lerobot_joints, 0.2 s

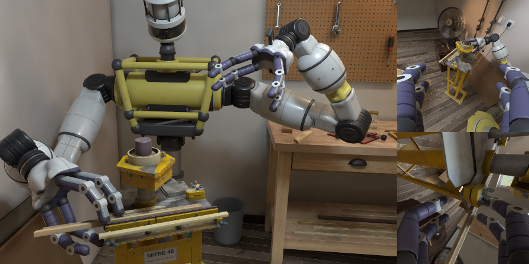R joints 52 7 -15 79 62 -81 -49, 941 -36 -18, 35 80 -49, 2 52 85, 87, tips 29 -55 235, 29 57 235, -29 55 235, -29 -55 235. L joints 61 62 -6 134 -83 87 -54, 546 330 283, 63 -56 -53, -57 -80 17, 202, tips 29 117 235, 29 -117 234, -29 -117 234, -29 117 234. Torso joints 583. Camera 1722 278 476, -96 -8 -28, -8 100 1
{"right_j1.pos": 51.5, "right_j2.pos": 6.5, "right_j3.pos": -14.6, "right_j4.pos": 78.6, "right_j5.pos": 62.0, "right_j6.pos": -81.5, "right_j7.pos": -49.2, "right_grip.pos": 43, "right_thumb_x.pos": 29.5, "right_thumb_y.pos": -55.3, "right_thumb_z.pos": 234.8, "right_index_x.pos": 29.5, "right_index_y.pos": 57.4, "right_index_z.pos": 234.7, "right_middle_x.pos": -29.5, "right_middle_y.pos": 55.3, "right_middle_z.pos": 234.7, "right_ring_x.pos": -29.5, "right_ring_y.pos": -55.3, "right_ring_z.pos": 234.7, "left_j1.pos": 61.0, "left_j2.pos": 62.2, "left_j3.pos": -6.2, "left_j4.pos": 134.2, "left_j5.pos": -83.2, "left_j6.pos": 87.4, "left_j7.pos": -54.4, "left_grip.pos": 100, "left_thumb_x.pos": 29.5, "left_thumb_y.pos": 116.9, "left_thumb_z.pos": 234.5, "left_index_x.pos": 29.5, "left_index_y.pos": -116.9, "left_index_z.pos": 234.5, "left_middle_x.pos": -29.5, "left_middle_y.pos": -116.9, "left_middle_z.pos": 234.5, "left_ring_x.pos": -29.5, "left_ring_y.pos": 116.9, "left_ring_z.pos": 234.5, "t1.pos": 582.6}

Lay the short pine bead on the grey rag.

{"right_j1.pos": 50.5, "right_j2.pos": 6.8, "right_j3.pos": -14.6, "right_j4.pos": 80.0, "right_j5.pos": 60.9, "right_j6.pos": -80.8, "right_j7.pos": -47.9, "right_grip.pos": 37, "right_thumb_x.pos": 29.5, "right_thumb_y.pos": -54.9, "right_thumb_z.pos": 235.0, "right_index_x.pos": 29.5, "right_index_y.pos": 55.6, "right_index_z.pos": 234.7, "right_middle_x.pos": -29.5, "right_middle_y.pos": 55.6, "right_middle_z.pos": 234.7, "right_ring_x.pos": -29.5, "right_ring_y.pos": -55.6, "right_ring_z.pos": 234.8, "left_j1.pos": 60.9, "left_j2.pos": 62.1, "left_j3.pos": -6.2, "left_j4.pos": 134.2, "left_j5.pos": -83.2, "left_j6.pos": 87.4, "left_j7.pos": -54.4, "left_grip.pos": 100, "left_thumb_x.pos": 29.5, "left_thumb_y.pos": 116.9, "left_thumb_z.pos": 234.5, "left_index_x.pos": 29.5, "left_index_y.pos": -116.9, "left_index_z.pos": 234.5, "left_middle_x.pos": -29.5, "left_middle_y.pos": -116.9, "left_middle_z.pos": 234.5, "left_ring_x.pos": -29.5, "left_ring_y.pos": 116.9, "left_ring_z.pos": 234.5, "t1.pos": 582.6}
